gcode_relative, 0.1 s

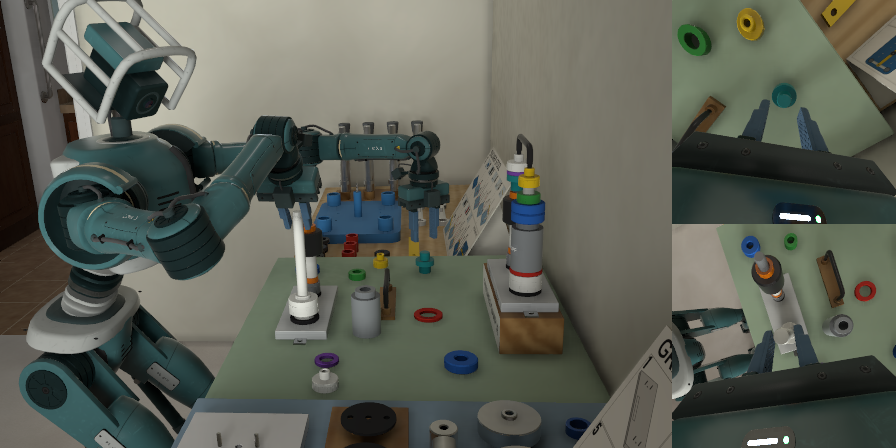R 375 -64 221, 6 47 -88, 99 -12 0, 28. L 620 236 93, 0 0 -100, 87 50 0, 40. Base. Camera 577 -1297 596, -10 95 -29, 99 9 -5

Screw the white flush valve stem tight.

T1 G91 G1 X-0.4 Y0.5 Z0.3 A-8.0 B-0.3 C8.5 S27.9
